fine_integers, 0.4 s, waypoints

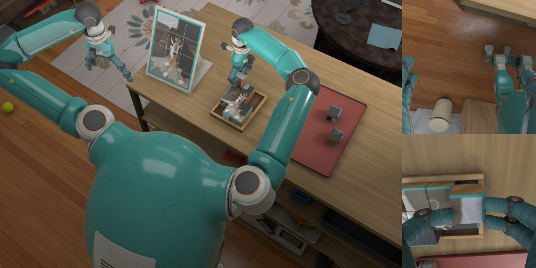R 576 -8 87, 1 0 -100, 98 -18 1, 33, tips 0 -26 130, 12 24 131, -12 24 131. L 306 346 244, 0 0 -100, 0 -100 0, 126, tips 0 75 145, 12 -74 147, -12 -74 147. Base. Camera -295 -320 1191, 45 26 -85, 43 -90 -5
57588,-827,8663,24091,20156,124,3315,0,-2624,12959,1151,2396,13086,-1151,2406,13058,30641,34602,24381,31385,7,-42,12610,0,7514,14544,1151,-7405,14655,-1151,-7406,14655,0,0,0

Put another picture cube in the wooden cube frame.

57423,-896,7628,24050,20120,184,1855,0,-1931,12648,1151,1803,12878,-1152,1938,12924,30633,34610,24379,31384,6,-43,12610,0,7514,14544,1151,-7405,14655,-1152,-7406,14654,-1,-8,1
